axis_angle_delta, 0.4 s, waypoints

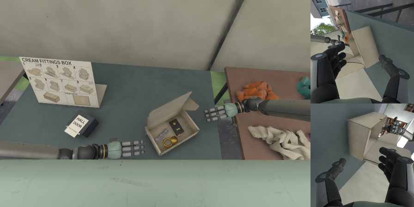R 449 -294 910, -8 91 -40, -45 33 83, 83, tips 0 -51 145, 23 49 147, 0 50 147, -23 50 147. L 276 91 906, 22 -87 -44, 21 48 -85, 83, tips 0 52 145, 23 -50 146, 0 -49 146, -23 -49 147. Base. Head 0 60. Camera 120 0 1613, 50 0 -87, 0 -100 0

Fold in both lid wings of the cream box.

right position: -3.4 3.3 -0.6; rotation: 0.10 -0.64 0.76 2.8; gripper: 8.3; thumb: 0.0 0.0 0.0; index: 0.0 0.0 0.0; middle: 0.0 0.0 0.0; ring: 0.0 0.0 0.0
left position: -2.4 -5.3 -0.2; rotation: -0.45 0.51 0.73 5.3; gripper: 8.4; thumb: 0.0 0.0 0.0; index: 0.0 0.0 0.0; middle: 0.0 0.0 0.0; ring: 0.0 0.0 0.0
base: 0.0 0.0 0.0
